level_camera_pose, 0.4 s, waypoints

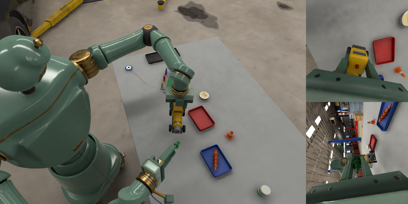R 49 658 271, 62 10 78, 3 99 -16, 24. L 92 721 497, 0 100 -2, 100 0 -6, 45. Camera 825, -2 80 60, 100 3 0
R512664318562510578503599484024 L523680374500600498600500494045

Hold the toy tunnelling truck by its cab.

R512664318562510578504599484000 L534672366497600493594501465034
